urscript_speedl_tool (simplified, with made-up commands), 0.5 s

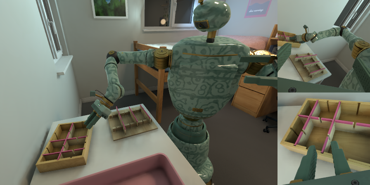R -254 415 502, -62 61 -49, -62 1 79, 26. L 328 111 387, -89 7 44, 41 -28 87, 110. Base. Camera 520, -1 44 90, 100 1 0

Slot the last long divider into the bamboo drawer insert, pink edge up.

right: speedl(in_tool([-0.082, -0.030, -0.129, 0.88, 0.01, -0.67]), a=5)
right: rq_move(194)
left: speedl(in_tool([0.000, 0.000, 0.000, 0.00, 0.00, 0.00]), a=5)
left: rq_move(0)
set_base([0.000, 0.000, 0.000])
